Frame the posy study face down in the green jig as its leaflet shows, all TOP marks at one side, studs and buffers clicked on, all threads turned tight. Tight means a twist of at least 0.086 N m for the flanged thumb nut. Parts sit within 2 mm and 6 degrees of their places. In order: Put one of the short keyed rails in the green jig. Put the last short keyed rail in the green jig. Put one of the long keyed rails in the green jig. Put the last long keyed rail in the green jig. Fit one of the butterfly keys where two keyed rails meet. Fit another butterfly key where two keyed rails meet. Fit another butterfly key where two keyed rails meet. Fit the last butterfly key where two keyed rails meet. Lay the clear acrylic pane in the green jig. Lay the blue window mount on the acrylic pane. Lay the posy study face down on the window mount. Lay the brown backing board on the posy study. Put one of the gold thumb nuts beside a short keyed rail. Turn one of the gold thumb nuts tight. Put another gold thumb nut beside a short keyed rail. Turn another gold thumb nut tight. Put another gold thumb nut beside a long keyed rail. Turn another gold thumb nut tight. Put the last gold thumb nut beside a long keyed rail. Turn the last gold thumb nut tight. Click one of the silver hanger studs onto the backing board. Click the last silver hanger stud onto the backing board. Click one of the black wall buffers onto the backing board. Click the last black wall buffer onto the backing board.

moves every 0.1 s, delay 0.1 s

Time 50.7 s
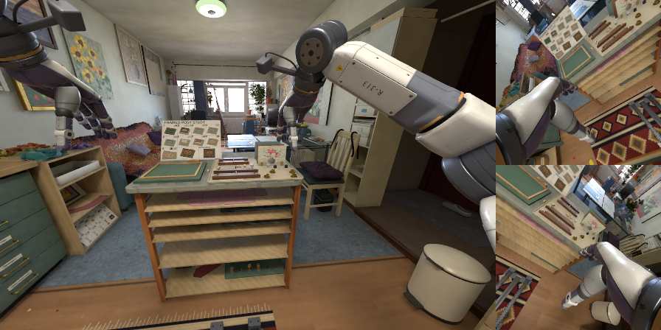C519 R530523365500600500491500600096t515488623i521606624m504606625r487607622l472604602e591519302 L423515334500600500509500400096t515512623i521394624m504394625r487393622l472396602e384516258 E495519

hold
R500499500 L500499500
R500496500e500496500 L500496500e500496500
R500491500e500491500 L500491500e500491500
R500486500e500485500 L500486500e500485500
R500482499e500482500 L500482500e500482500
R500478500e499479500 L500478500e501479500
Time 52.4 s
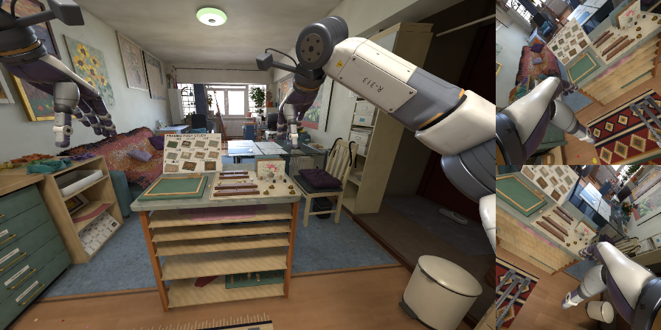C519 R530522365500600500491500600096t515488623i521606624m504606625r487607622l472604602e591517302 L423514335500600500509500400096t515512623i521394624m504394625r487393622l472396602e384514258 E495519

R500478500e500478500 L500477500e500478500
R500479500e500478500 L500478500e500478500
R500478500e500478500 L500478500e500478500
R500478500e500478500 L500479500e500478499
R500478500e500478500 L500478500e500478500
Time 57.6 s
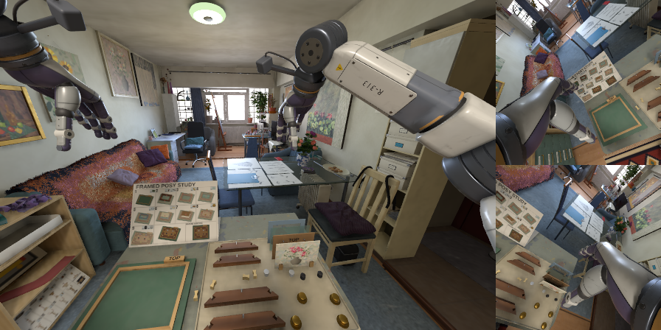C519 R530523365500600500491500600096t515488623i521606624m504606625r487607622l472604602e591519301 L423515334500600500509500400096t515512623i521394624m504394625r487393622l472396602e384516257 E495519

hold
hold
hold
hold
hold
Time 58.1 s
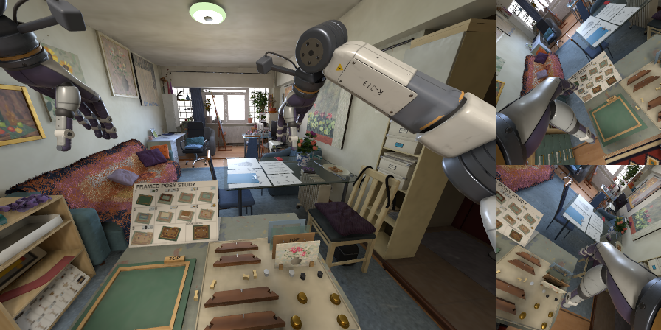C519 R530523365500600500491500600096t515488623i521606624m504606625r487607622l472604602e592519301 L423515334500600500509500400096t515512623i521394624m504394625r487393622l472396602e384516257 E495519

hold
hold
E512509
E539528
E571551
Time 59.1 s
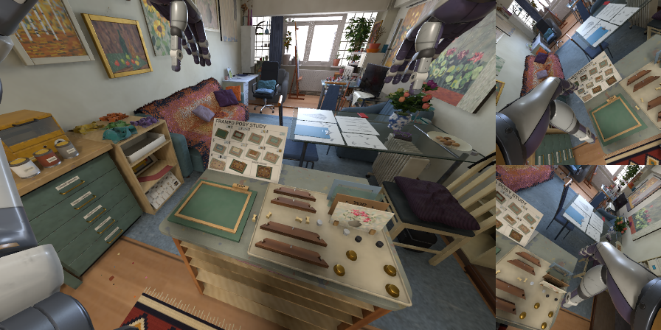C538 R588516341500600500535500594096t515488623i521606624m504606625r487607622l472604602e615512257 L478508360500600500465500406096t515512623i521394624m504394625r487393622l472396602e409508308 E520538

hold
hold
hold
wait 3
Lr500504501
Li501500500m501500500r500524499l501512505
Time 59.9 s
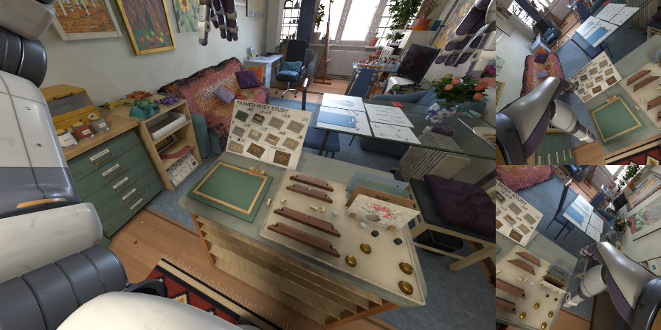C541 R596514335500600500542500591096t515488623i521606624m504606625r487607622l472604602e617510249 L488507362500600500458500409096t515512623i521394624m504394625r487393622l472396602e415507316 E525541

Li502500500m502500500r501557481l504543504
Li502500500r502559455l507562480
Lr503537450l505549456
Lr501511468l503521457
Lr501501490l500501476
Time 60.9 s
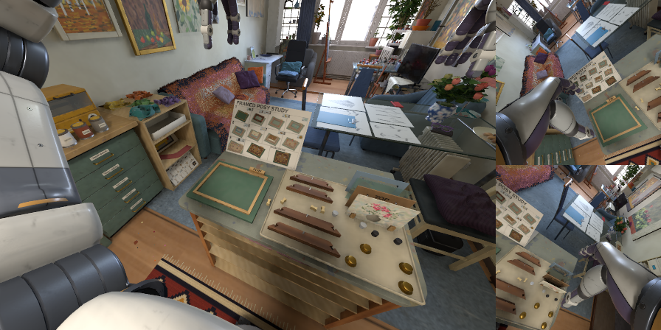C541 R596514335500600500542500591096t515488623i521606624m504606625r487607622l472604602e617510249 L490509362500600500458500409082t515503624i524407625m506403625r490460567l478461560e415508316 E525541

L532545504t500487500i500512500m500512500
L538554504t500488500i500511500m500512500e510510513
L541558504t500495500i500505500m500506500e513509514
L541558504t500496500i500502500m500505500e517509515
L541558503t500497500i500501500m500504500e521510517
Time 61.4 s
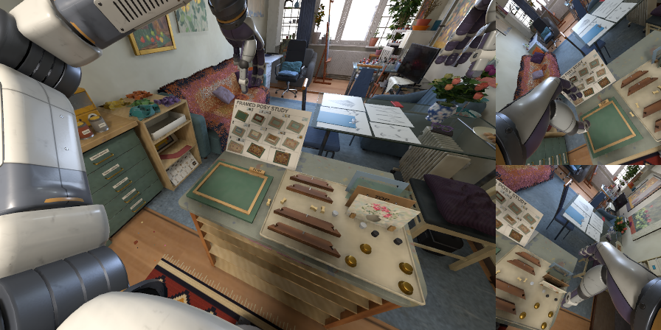C541 R596515335500600500542500591096t515488623i521606624m504606625r487607622l472604602e617510249 L507534364500600500458500409053t515488624i524421625m506419625r490460567l478461559e419512322 E525541

L540558503t500497500i500503500m500502500r500500499e525511517
L540558504t500499500i500501500m501501500e529511517
L540557505t500499500
L541558504i500499500
L541558504
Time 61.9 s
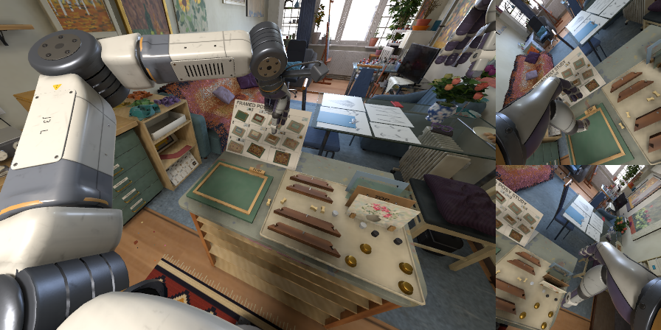C541 R596514335500600500542500591096t515488623i521606624m504606625r487607622l472604602e617510249 L528564366500600500458499409047t515485624i524423625m507422625r490460566l478461559e433518331 E525541

L541558504e541518514
L540558504e543519512
L540558504e544522510
L541558504
L541558504501499500500
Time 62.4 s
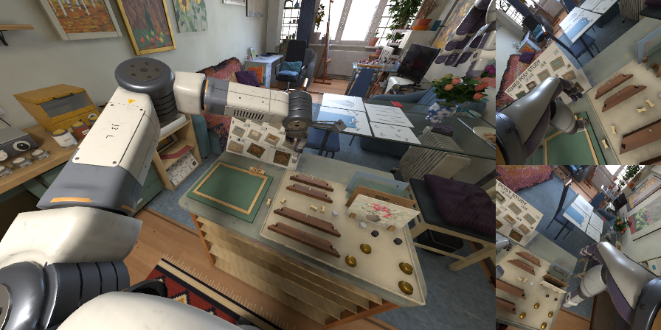C541 R596514335500600500542500591096t515488623i521606624m504606625r487607622l472604602e617510249 L549594368500600499458499409047t515484624i524422625m507422625r490460566l478461559e454528338 E525541

L541558504
L539556504e545534498
L535554504e541534495
L528547504e534533494
L518539503e523526494
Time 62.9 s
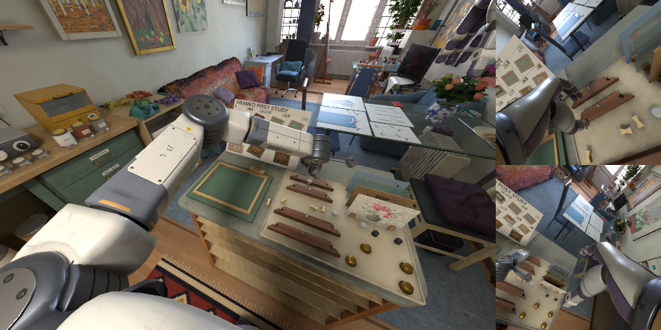C541 R596514335500600500542500591096t515488623i521606624m504606625r487607622l472604602e617510249 L568623369499600499459499409047t515484624i524422625m507422625r490460566l478461559e478545338 E525541

L509529502
L503518502
L500510501
L500504501
hold
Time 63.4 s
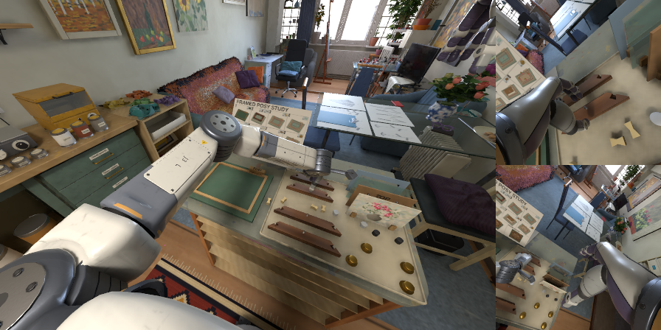C541 R596513335500600500542500591096t515488623i521606624m504606625r487607622l472604602e616510249 L572633370500600500459500409047t515484624i524422625m507422625r490460566l478461559e485554336 E525541

hold
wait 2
L499505500
L499511500
L499517500
L500519500t500495500i500505500m500505500
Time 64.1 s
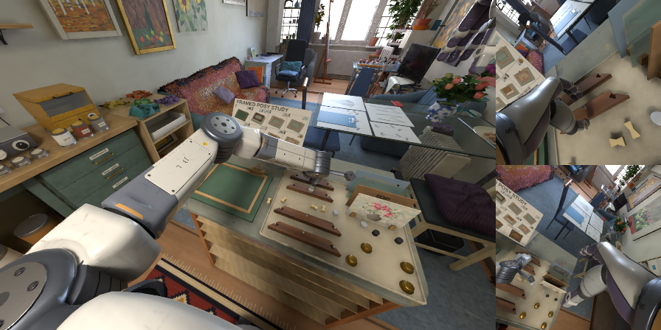C541 R596513335500600500542500591096t515488623i521606624m504606625r487607622l472604602e617510250 L572635370500600500459500409047t515484624i524422625m507422625r490460566l478461559e485555337 E525541

L500516500
L500511500t500495500i500505500m500505500
Lt500496500i500505500m500505500
L500502500t500496500i500505500m500505500
Lt500496500i500505500m500505500
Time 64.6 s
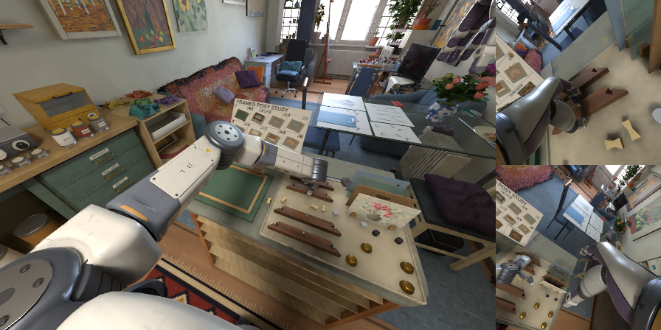C541 R596513335500600500542500591096t515488623i521606624m504606625r487607622l472604602e616510249 L572642370500600500459500409036t515479624i524429625m507428625r490460566l478461559e486560336 E525541

Lt500501500i500501500m500505500
Lt500495499i500502499m499502499
Lt501485497i499506499m499506498r500500498l501500498
Lt502477494i499510497m499509496r500500497
Lt502476493i498511497m500510496r500500497l501500497
Lt502476493i498512497m500511496r500500497
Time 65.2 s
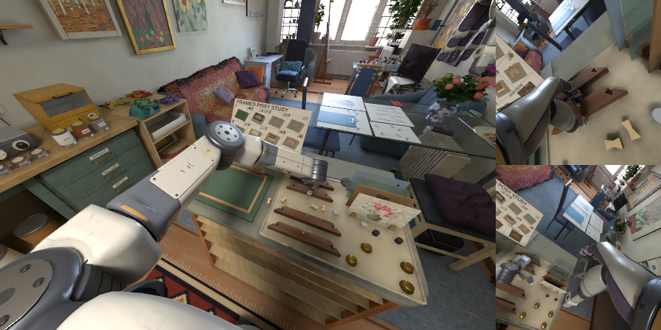C541 R596513335500600500542500591096t515488623i521606624m504606625r487607622l472604602e616510250 L572642370500600500459500409030t515477624i524432625m506432625r490460564l479460558e486560336 E525541

Lr500500497l501500498
L500500500i499512497r500500497l500500498
L500497500r500500497l500500498
L500491500
L499480500r500499497l500499498e496485502
Re500500500 L497469499500498500500e494478503
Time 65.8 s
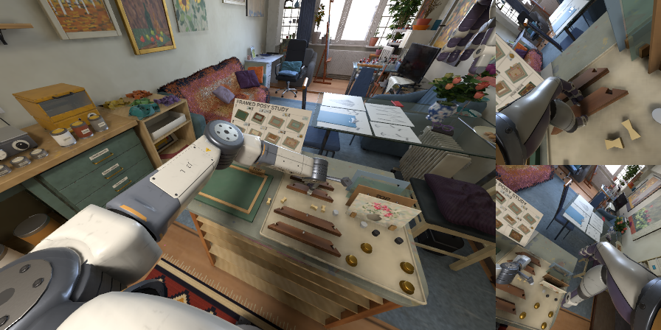C541 R596513335500600500542500591096t515488623i521606624m504606625r487607622l472604602e616510249 L572640370500600500459500409029t515476624i524432625m507432625r490460559l479460554e486559336 E525541

L489465498500493500500e489476504
L476470495500486500500r500499499l500499498e482477505
L460481492500477500500e478481506
L446493489499467500500e475487506
L438499488499462500500r499499499e477489505
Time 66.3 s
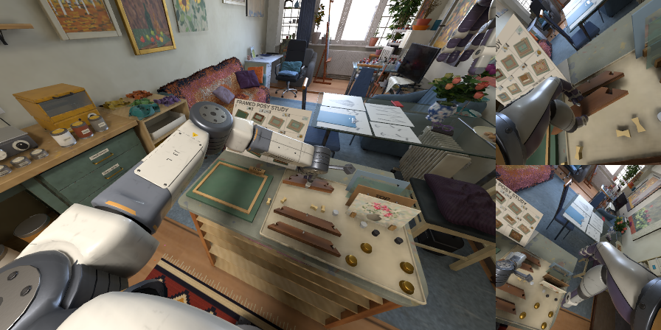C541 R596513335500600500542500591096t515488623i521606624m504606625r487607622l472604602e616510250 L565627369500600501472501404029t515476624i524432625m507432625r490459557l478459551e479548339 E525541

L435502489500460501500
L438502493500459501500
L443503499499459501500
L447504505499459501500e483505503
L451504510499459501500e486504502
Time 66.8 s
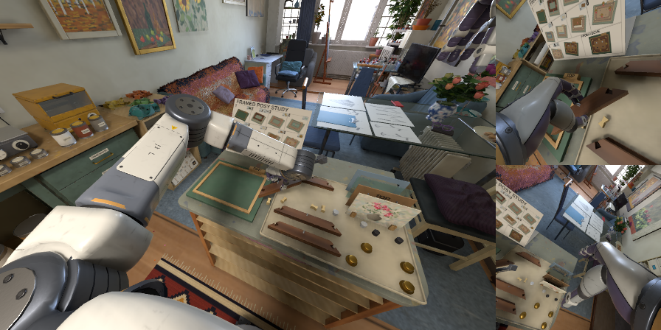C541 R596513335500600500542500591096t515488623i521606624m504606625r487607622l472604602e616510250 L532626364501600500545500411029t515476624i524432625m507432625r490458556l478459551e466546341 E525541

L455505512499461501500
L461508510499466501500
L471512508500475501500
L482516505500484501500
L491517502500492500500
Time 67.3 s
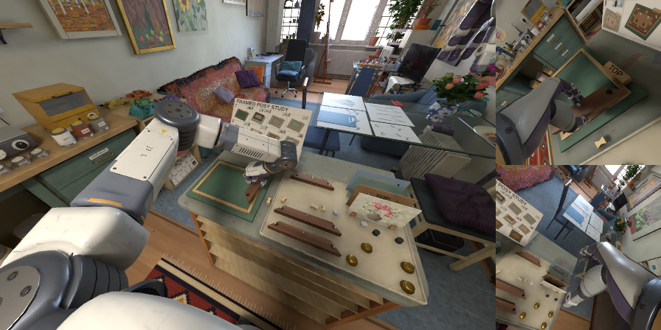C541 R596513335500600500542500591096t515488623i521606624m504606625r487607622l472604602e616509250 L512629368501600500586499450029t515476624i524432625m507432625r490458556l478459551e459550342 E525541

L498513500500497500500
L500508500
hold
hold
hold
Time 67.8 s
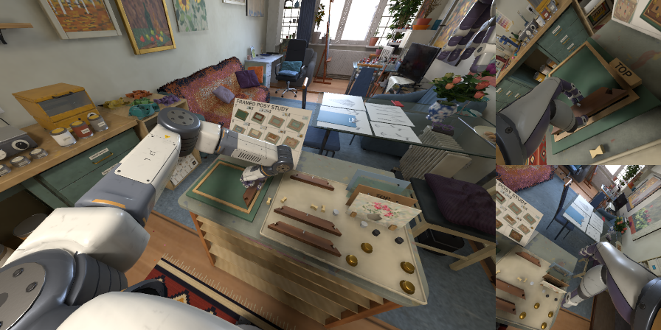C541 R596513335500600500542500591096t515488623i521606624m504606625r487607622l472604602e616509250 L509635369500600500591500459029t515476624i524432625m507432625r490458556l478459551e459554342 E525541

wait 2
L499502500
L498504499
L498506499
L499507499
L501506499
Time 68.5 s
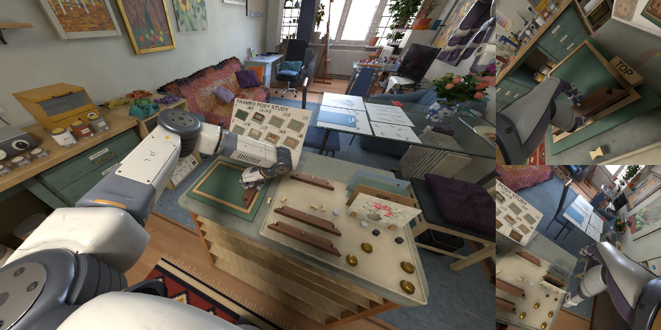C541 R596513335500600500542500591096t515488623i521606624m504606625r487607622l472604602e616510250 L508637369500600500591500459029t515476624i524432625m507432625r490458556l478459551e459555342 E525541

L502503499
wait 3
Lt501488497i499506498m500506498
Lt501500500i500501500m500501500
Lt500502500i500498500m500498500
Lt500503500i500496500m500496500
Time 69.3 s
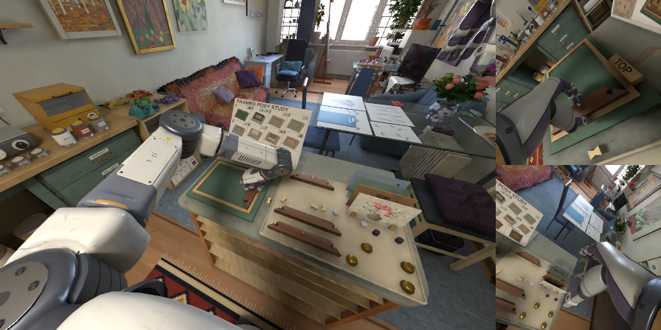C541 R596513335500600500542500591096t515488623i521606624m504606625r487607622l472604602e616509250 L509638369500600500591500459031t515478624i524432625m507432625r490458556l478459551e459556342 E525541

Lt500505500i500492500m500492500r500501502l500501501
Lt500505500r501503503l501502505
Lt500503500i500496500m500496500r500501506l500501504
Lr500500504l501502504
Lt500499500r500500503l501501504
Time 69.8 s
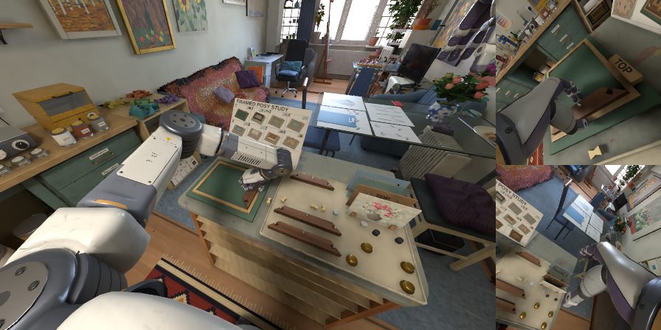C541 R596513335500600500542500591096t515488623i521606624m504606625r487607622l472604602e616510250 L509638369500600500591500459045t515483624i524423625m507423625r490460560l478460554e459556342 E525541

Lr500500502l501500504
Lr500500502
Lr500500502
L500497500r500500502l500500501
L500491500r500500502
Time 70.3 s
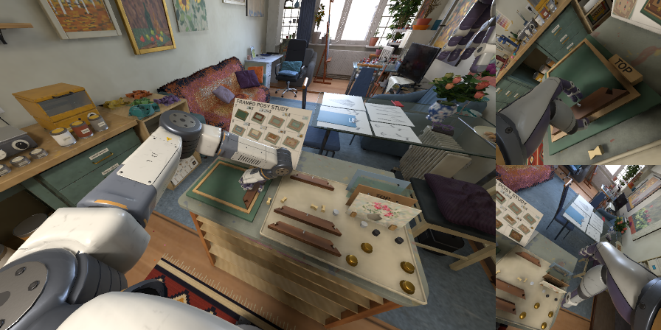C541 R596513335500600500542500591096t515488623i521606624m504606625r487607622l472604602e616510250 L509638369500600500591500459044t515483624i524423625m507423625r490460564l479461559e459556342 E525541

L503482500500502500500
L508473501500505500500e500481499
L520473505500513500500t500502500i500499500m500499500
L537479509500524500500
L553488513500534500500
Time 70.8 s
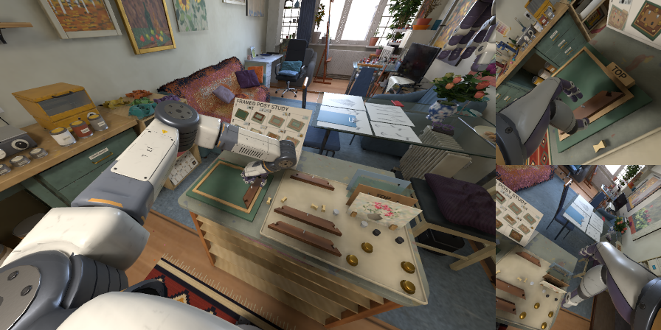C541 R596512335500600500542500591096t515488623i521606624m504606625r487607622l472604602e616509250 L512628370500600500587500451045t515483624i524423625m507423625r490460566l479461560e460549342 E525541

L564494516500540500500e534495495
L570498517500544500500e535499494
L572500517501546500500e533503493
L571501517501546499500e530506492
L571501517500546499500e529510491
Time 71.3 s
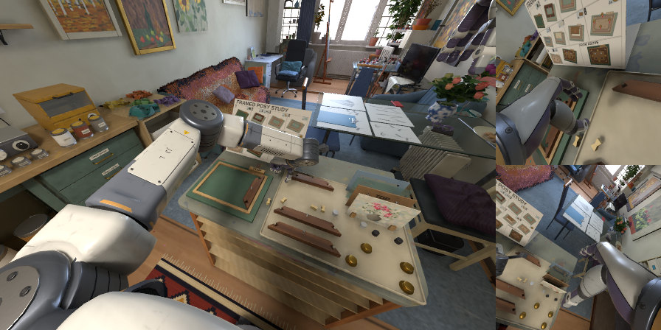C541 R596513335500600500542500591096t515488623i521606624m504606625r487607622l472604602e616510249 L544626377499600499536500407047t515484624i524423625m507422625r490460566l479461560e476549339 E525541

L567501517501543499500e529514490
L561504515501539499500
L547510512501530499500
L530516508501519498500
L515517504501510498500
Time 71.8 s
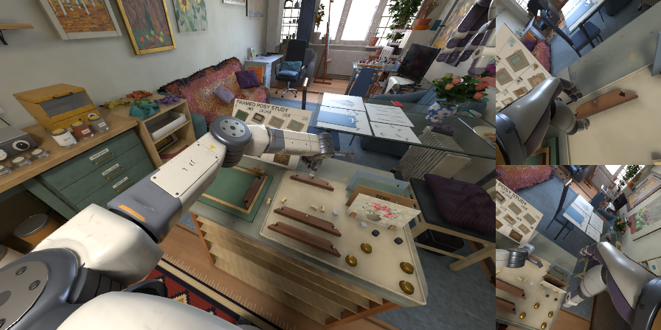C541 R596514335500600500542500591096t515488623i521606624m504606625r487607622l472604602e617510249 L575627385499600499467499405047t515484624i524423625m507422625r490460566l479461560e492557333 E525541

L505514502500504499500
L500509501
hold
L500502500
hold
